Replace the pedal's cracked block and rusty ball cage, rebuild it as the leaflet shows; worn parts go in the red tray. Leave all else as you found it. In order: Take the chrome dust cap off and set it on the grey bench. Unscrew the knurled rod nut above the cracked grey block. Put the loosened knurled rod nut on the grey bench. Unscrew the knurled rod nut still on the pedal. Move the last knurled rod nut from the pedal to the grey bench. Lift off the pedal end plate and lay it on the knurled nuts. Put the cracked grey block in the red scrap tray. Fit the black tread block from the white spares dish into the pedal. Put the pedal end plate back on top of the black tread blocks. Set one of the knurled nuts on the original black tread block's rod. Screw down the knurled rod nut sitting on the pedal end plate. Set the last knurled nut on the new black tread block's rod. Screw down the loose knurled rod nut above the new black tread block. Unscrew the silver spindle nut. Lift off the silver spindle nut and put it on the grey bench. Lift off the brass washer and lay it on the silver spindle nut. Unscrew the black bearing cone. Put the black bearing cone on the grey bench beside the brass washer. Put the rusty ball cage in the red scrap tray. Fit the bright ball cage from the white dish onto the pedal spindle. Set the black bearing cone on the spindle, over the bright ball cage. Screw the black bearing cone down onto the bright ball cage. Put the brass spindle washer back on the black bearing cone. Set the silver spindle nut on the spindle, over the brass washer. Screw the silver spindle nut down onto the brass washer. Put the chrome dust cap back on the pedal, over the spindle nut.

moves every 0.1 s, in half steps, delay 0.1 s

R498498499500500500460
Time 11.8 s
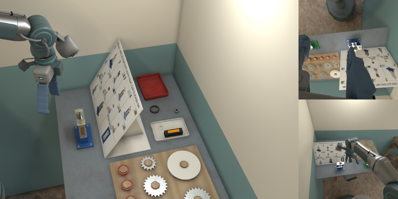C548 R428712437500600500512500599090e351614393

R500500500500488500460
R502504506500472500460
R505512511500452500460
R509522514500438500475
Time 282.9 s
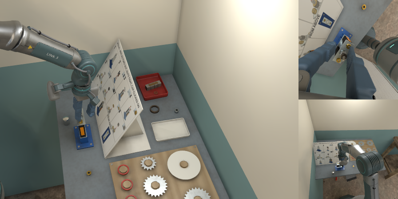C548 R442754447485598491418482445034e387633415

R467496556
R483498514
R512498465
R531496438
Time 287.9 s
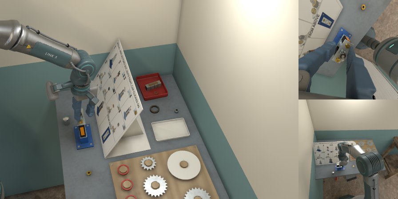C548 R442754447486599490418483445034e386633415

R496500528
R474500558
R465500563
R473500534
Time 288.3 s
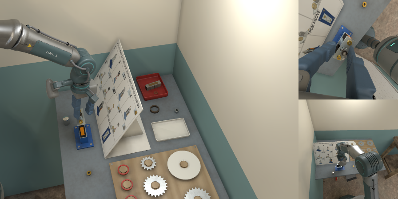C548 R440754451485598490419482445034e386634417

R498498488
R523496445
R534494441
R529496470
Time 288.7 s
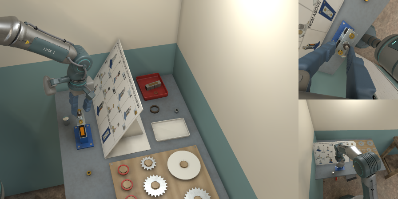C548 R440754450486599490418483445034e386633415

R503498518
R474498558
R464498567
R474498537
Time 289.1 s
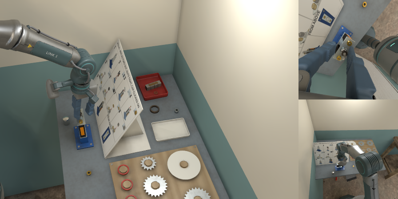C548 R440754451485598490419482445034e386634417

R498498488
R522496443
R535494443
R527498473
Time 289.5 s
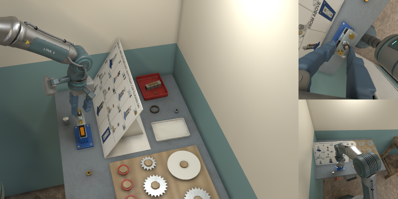C548 R439754451486599490418483445034e385633417

R501500518
R472498559
R462498566
R472498538
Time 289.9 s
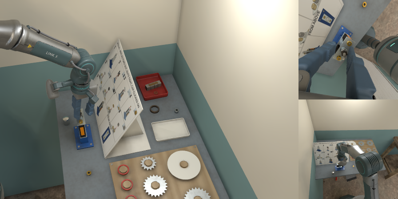C548 R440754451485598490419482445034e386634417

R498498492
R523498447
R535496443500504500500
R528496468500510500500
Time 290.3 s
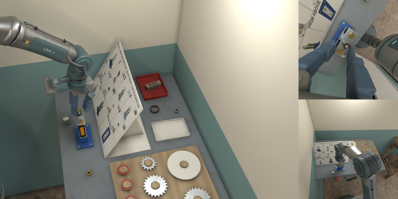C548 R440754450486599491418483445034e386633415

R503498518500516500500
R477498561499518498500
R470498572501518498500
R477496547499518498500
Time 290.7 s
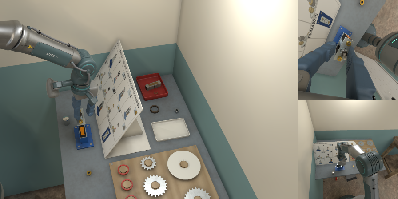C548 R440754450484598491414482453034e387634417

R495498497500518500500
R511498448500516500500
R520496437502516499500
R522496462502518499500
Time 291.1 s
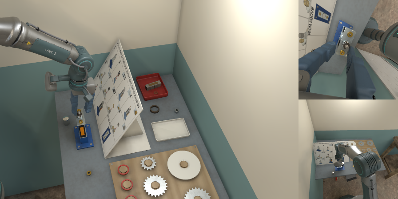C548 R439754453484598493409482464034e386633416

R507498517500518500500
R495498564499518498500
R487498579501518498500
R485498567503518497500
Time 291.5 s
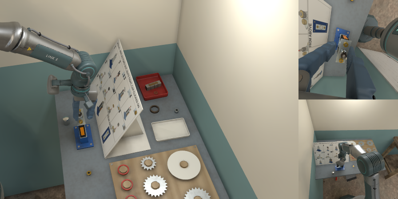C548 R440754448482598494405481475034e387634415

R492500509500516500500
R501498448502518499500
R504494432502514499500
R500494454
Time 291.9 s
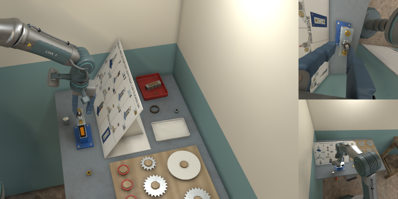C548 R439754451483598498402483489034e386632413

hold
R497498503
hold
hold
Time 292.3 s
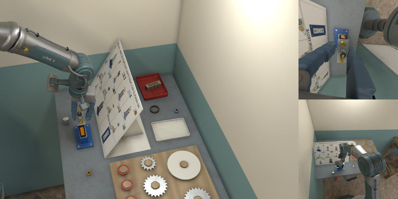C548 R439754448483598498402483490034e386632413

R505498496500506500500
R512498505500512500500
R510498541500516500500
R508498575501516498500
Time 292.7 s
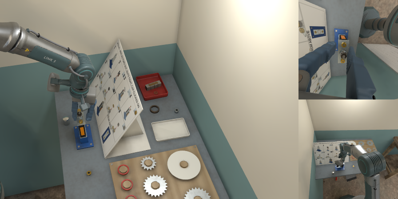C548 R440754448482598498402482493034e387632413

R503498577503516495500
R498498547501516496500
R494500479500516500500
R489496430502514499500
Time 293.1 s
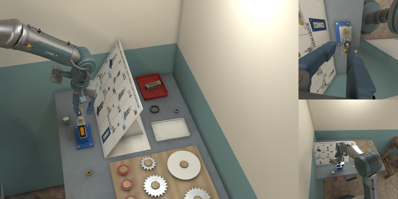C548 R440754458482598500402482505034e386633416

R489492436502508499500
hold
R498500501500500500500
hold
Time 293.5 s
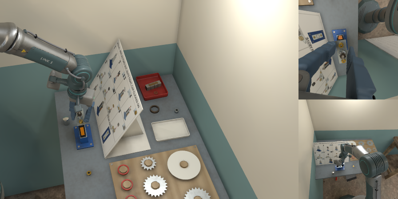C548 R439754448483598502402483510034e385631412

hold
R495484497
R494474495500500500487
R502470474502494501500
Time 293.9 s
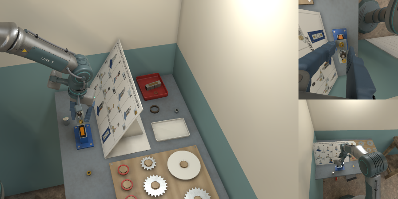C548 R439753448483598502402483510034e384630411

R513480448505486503500
R522498422507480504500
R524516409507476504500
R526534406507474504500
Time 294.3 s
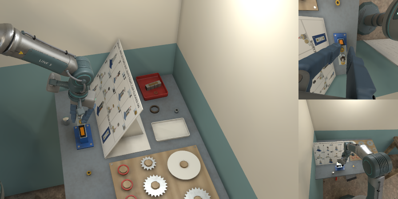C548 R441750439481598504402481501021e385629406

R525546411507474504500
R521560418506478505500
R519570427504480505500
R515580441503484503500
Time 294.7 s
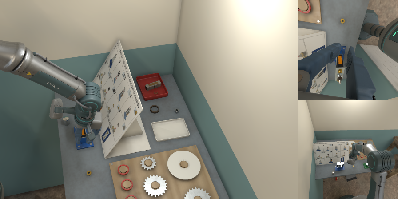C548 R447759422477597506404478483021e394634399

R511584455502488501500
R505580469500492500500
R502572480500494500500
R499558490
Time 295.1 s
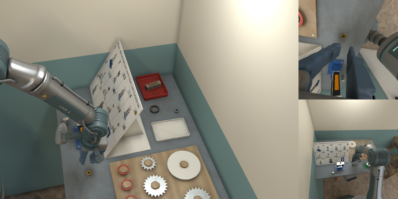C548 R450778411473596505407476473021e407645397

R498544494
R498522499
R498506499
hold
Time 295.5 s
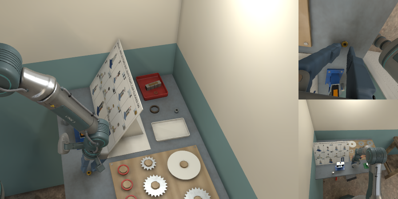C548 R450786411473596505407476473021e410649397

hold
R499504496
R499510496
R499512496
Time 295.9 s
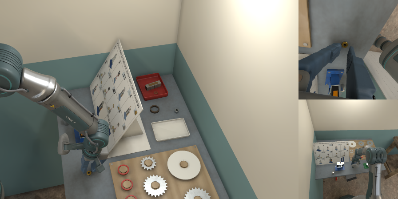C548 R450788410474596505407476473021e411650397

R501510496
R501510496
R499508498
hold
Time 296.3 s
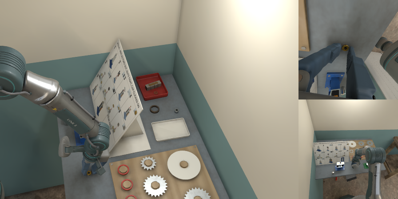C548 R451790410474596505407476473021e413651397

hold
R498498501500500500493
hold
hold
hold
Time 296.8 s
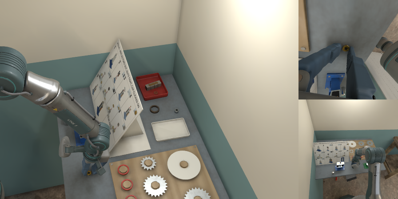C548 R451790410474596505407476473017e413652397

hold
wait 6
R498496499
R498490499
R498486499
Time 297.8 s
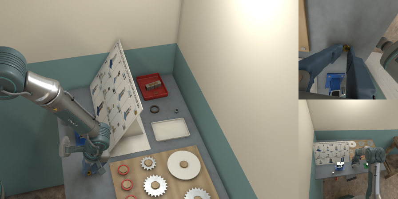C548 R451790410474596505407476473017e413652397

R498482499
R498482499
R498486501
hold
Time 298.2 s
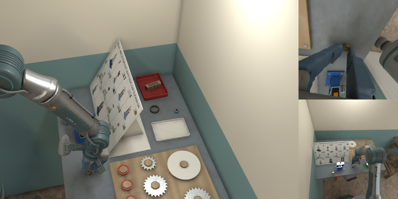C548 R451787410474596505407476473017e411650397

hold
hold
R496468507
R493436519
